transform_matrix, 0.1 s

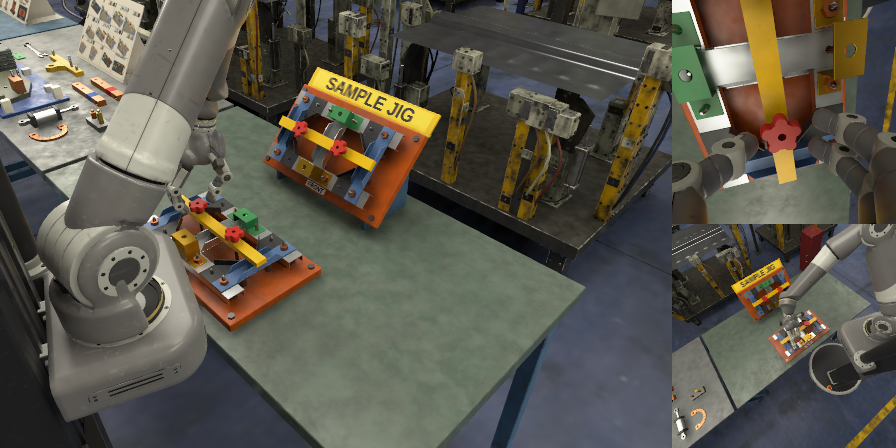R 256 436 127, -20 5 -98, -97 -14 19, 49, tips 0 -38 176, 30 36 178, 0 35 178, -30 125 157. Base. Camera 105 -615 812, 35 72 -60, 90 -43 1
matrix: 0.123 -0.972 -0.200 0.256 -0.990 -0.135 0.050 0.436 -0.075 0.192 -0.979 0.127; gripper: 0.049; thumb: 0.000 -0.038 0.176; index: 0.030 0.036 0.178; middle: 0.000 0.035 0.178; ring: -0.030 0.125 0.157
base: 0.000 0.000 0.000

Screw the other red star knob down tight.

matrix: 0.238 -0.949 -0.206 0.255 -0.969 -0.246 0.017 0.436 -0.067 0.196 -0.978 0.127; thumb: 0.000 -0.037 0.176
